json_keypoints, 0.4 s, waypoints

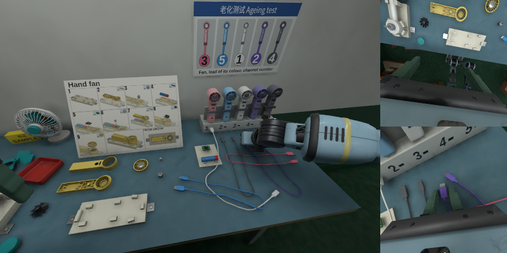R 632 -303 20, 60 -13 -79, -20 -98 0, 26. L 356 300 235, 0 0 -100, 0 -100 0, 110. Base. Camera 222 -9 451, 78 -8 -61, -10 -99 0
{"right": {"points": [559.3, -288.2, 114.3, 636.3, -280.6, 19.7, 626.8, -326.0, 19.7]}, "left": {"points": [356.4, 300.4, 355.5, 356.5, 235.3, 235.5, 356.3, 365.3, 235.4]}, "base": [0.0, 0.0, 0.000]}

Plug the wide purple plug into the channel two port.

{"right": {"points": [559.6, -287.9, 114.3, 636.3, -281.8, 19.7, 627.4, -324.3, 19.7]}, "left": {"points": [356.4, 300.4, 355.5, 356.6, 235.3, 235.5, 356.4, 365.3, 235.4]}, "base": [0.2, 0.0, 0.000]}
